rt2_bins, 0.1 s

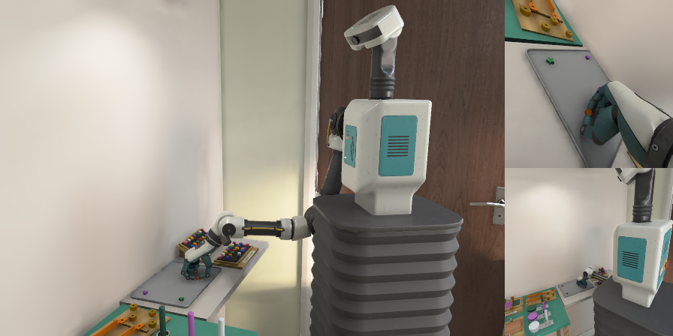R 510 -215 821, 4 1 -100, 99 11 4, 4, tips 17 31 106, 19 58 108, 6 43 73, -10 41 64, -22 39 59. Base. Camera 451 1013 1445, -11 -98 -19, -99 11 0

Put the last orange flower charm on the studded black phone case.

0 128 128 129 128 128 128 254 128 128 128 128 128 128 128 128 127 128 128 128 128 128 128 128 128 128
